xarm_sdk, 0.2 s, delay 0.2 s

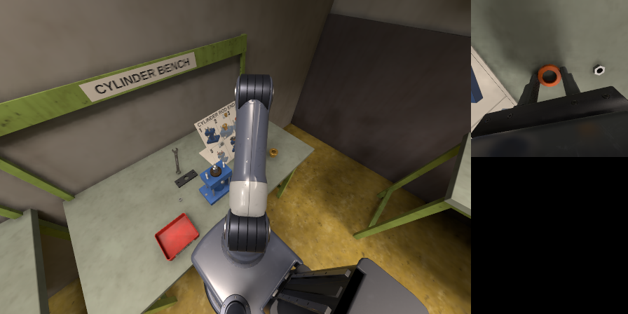R 348 -302 22, 0 0 -100, -100 1 0, 41. Base. Camera -4 101 780, 46 -42 -78, -68 -73 0
arm.set_servo_cartesian([348.2, -302.5, 22.4, 180.0, -0.1, -90.6])
arm.set_gripper_position(316)
base.move(0.0, 0.0, 0.0)

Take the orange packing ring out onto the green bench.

arm.set_servo_cartesian([348.1, -302.5, 14.1, 180.0, -0.1, -90.6])
arm.set_gripper_position(403)
